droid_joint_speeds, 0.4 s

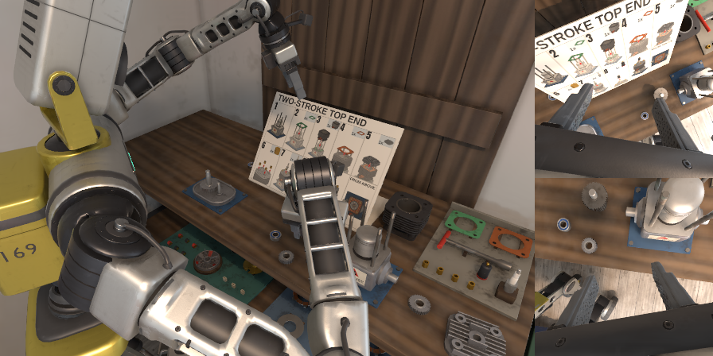R joints 61 51 -55 125 -107 90 23, 410 -147 175, 27 25 -93, 68 -73 0, 67. L joints 103 35 -71 86 -95 99 36, 537 160 364, 37 -9 -92, -24 -97 0, 74. Torso joints 407. Base. Camera 92 -570 679, 37 74 -57, 89 -45 -1

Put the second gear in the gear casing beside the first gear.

[-0.11, 0.11, 0.02, -0.83, 0.21, -0.32, -1.28, 0.39, -0.28, 0.58, 0.05, 0.17, 0.02, -0.21, -0.61, 0.33, 0.000, 0.000, 0.000, 0.000]
